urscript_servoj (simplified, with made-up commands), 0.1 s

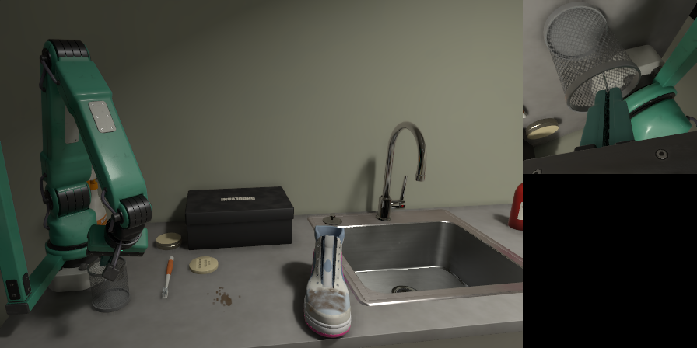R joints 51 15 131 77 -155, 114 -142 112, -43 53 -73, -90 -33 29, 2. Camera 354 -912 542, 13 95 -30, 99 -14 0
servoj([0.8915, 0.2686, 2.2850, 1.3365, -2.7095])
rq_move(249)

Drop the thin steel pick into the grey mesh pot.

servoj([0.8914, 0.2687, 2.2852, 1.3356, -2.7091])
rq_move(217)
